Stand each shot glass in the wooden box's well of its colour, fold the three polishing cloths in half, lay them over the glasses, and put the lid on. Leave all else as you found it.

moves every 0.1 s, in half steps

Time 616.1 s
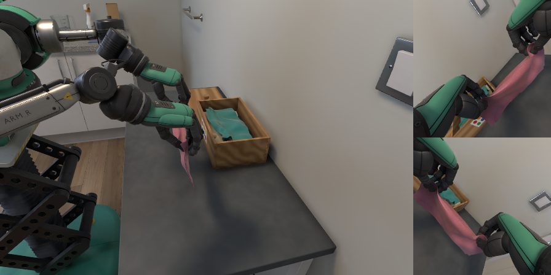C534 R487578357524597505587476543000t517543622i522556625m504555625r488550622l472553610e393546284 L479579401524597505403524506000t516456622i520442625m504444624r488448622l472446609e416546481

R521474555500500496500 L521478555500500496500
R521480557500500496500 L523484555500500496500
R525486555500500494500 L527488557502500494500
R527488555500500494500 L529492558502500494500
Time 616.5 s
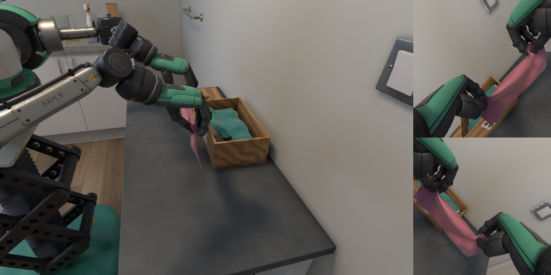C534 R491574368527596505586473543000t517543622i522556625m504555625r488550622l472553610e404549289 L483576412527596505404527506000t516456622i520441625m504444624r488448622l472446609e412545489

R527490557502500494500e552508533 L529494558502500494500
R527492557502500494500 L529496558
R527494557500500494500 L529496558500500494500
R527498557500500494500 L531498558500498494500
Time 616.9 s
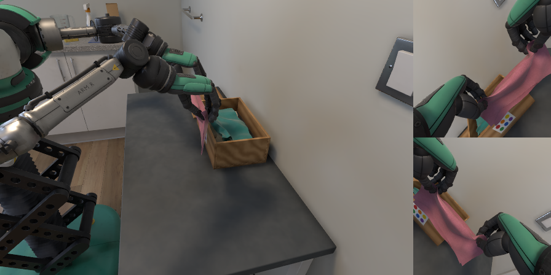C534 R497572380531595506585470543000t517543622i522556625m504555625r488550622l472553610e415551296 L490575424531595506405530507000t516456622i520441625m504444624r488448622l472446609e409546497

R529496558500500494500 L531496558500498494500e482498531
R529494556502500494500 L531496558502500494500e482496529
R529494556502500494500 L531496558502500494500e483500527
R529494558502500494500 L531498558500500494500e485504523
